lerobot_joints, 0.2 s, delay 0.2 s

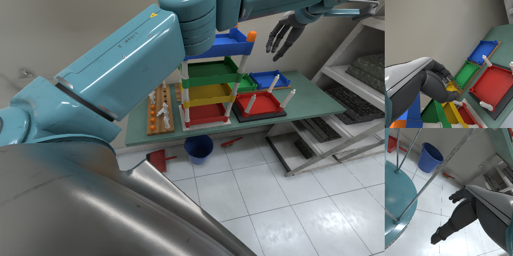R joints -6 34 -71 66 -82 -34 123, 129 -223 486, 4 -4 -100, 92 38 2, 96, tips 15 -12 123, 21 106 124, 4 106 125. L joints 114 4 -92 51 59 -94 76, 671 114 1147, 7 11 -99, -82 -56 -12, 34, tips 15 -22 124, 21 -71 126, 4 -72 125. Torso joints 295. Base. Head 38 53. Camera 131 45 1342, 47 37 -80, 62 -79 0
{"right_j1.pos": -6.4, "right_j2.pos": 33.6, "right_j3.pos": -71.1, "right_j4.pos": 66.5, "right_j5.pos": -81.7, "right_j6.pos": -34.3, "right_j7.pos": 122.6, "right_grip.pos": 100, "right_thumb_x.pos": 15.0, "right_thumb_y.pos": -12.0, "right_thumb_z.pos": 123.1, "right_index_x.pos": 21.2, "right_index_y.pos": 105.7, "right_index_z.pos": 124.2, "right_middle_x.pos": 4.0, "right_middle_y.pos": 106.3, "right_middle_z.pos": 125.3, "left_j1.pos": 113.8, "left_j2.pos": 3.7, "left_j3.pos": -91.9, "left_j4.pos": 50.8, "left_j5.pos": 59.2, "left_j6.pos": -94.0, "left_j7.pos": 76.3, "left_grip.pos": 35, "left_thumb_x.pos": 14.8, "left_thumb_y.pos": -22.4, "left_thumb_z.pos": 124.1, "left_index_x.pos": 21.5, "left_index_y.pos": -70.9, "left_index_z.pos": 125.5, "left_middle_x.pos": 3.6, "left_middle_y.pos": -71.5, "left_middle_z.pos": 125.5, "t1.pos": 295.2, "forward.pos": 0.0, "left.pos": 0.0, "turn_left.pos": 0.0, "pan.pos": 38.2, "tilt.pos": 53.2}

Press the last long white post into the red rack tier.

{"right_j1.pos": -6.4, "right_j2.pos": 33.6, "right_j3.pos": -71.0, "right_j4.pos": 66.6, "right_j5.pos": -81.6, "right_j6.pos": -34.2, "right_j7.pos": 122.5, "right_grip.pos": 100, "right_thumb_x.pos": 15.0, "right_thumb_y.pos": -12.0, "right_thumb_z.pos": 123.1, "right_index_x.pos": 21.2, "right_index_y.pos": 105.6, "right_index_z.pos": 124.3, "right_middle_x.pos": 4.0, "right_middle_y.pos": 106.3, "right_middle_z.pos": 125.3, "left_j1.pos": 121.9, "left_j2.pos": 17.2, "left_j3.pos": -90.3, "left_j4.pos": 61.9, "left_j5.pos": 63.2, "left_j6.pos": -92.1, "left_j7.pos": 63.1, "left_grip.pos": 35, "left_thumb_x.pos": 15.0, "left_thumb_y.pos": -22.5, "left_thumb_z.pos": 124.1, "left_index_x.pos": 21.4, "left_index_y.pos": -70.8, "left_index_z.pos": 125.0, "left_middle_x.pos": 3.6, "left_middle_y.pos": -71.5, "left_middle_z.pos": 125.5, "t1.pos": 295.0, "forward.pos": 0.1, "left.pos": -0.1, "turn_left.pos": 0.0, "pan.pos": 38.2, "tilt.pos": 53.2}
